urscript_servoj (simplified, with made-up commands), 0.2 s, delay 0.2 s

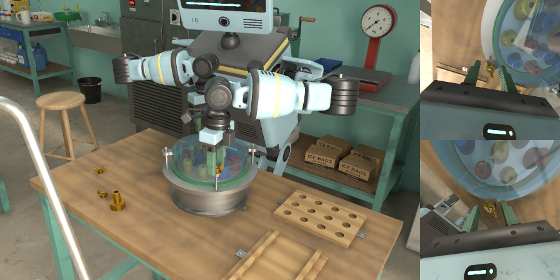R joints 121 2 -79 110 -81 99 -140, 325 61 1026, 0 1 -100, 93 -36 0, 47. L joints 135 46 -100 99 -77 91 151, 516 249 1025, 0 -1 -100, -99 -16 0, 41. Torso joints 412. Base. Camera 1212 763 1522, -71 -55 -43, -62 79 1
right: servoj([2.1191, 0.0420, -1.3711, 1.9156, -1.4135, 1.7235, -2.4514])
right: rq_move(146)
left: servoj([2.3500, 0.8093, -1.7480, 1.7252, -1.3404, 1.5870, 2.6314])
left: rq_move(160)
set_torso([0.412])
set_base([0.000, 0.000, 0.0000])

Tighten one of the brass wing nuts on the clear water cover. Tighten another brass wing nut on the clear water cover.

right: servoj([2.1194, 0.0421, -1.3713, 1.9158, -1.4133, 1.7232, -2.4427])
right: rq_move(240)
left: servoj([2.3492, 0.8094, -1.7467, 1.7252, -1.3408, 1.5877, 2.6229])
left: rq_move(238)
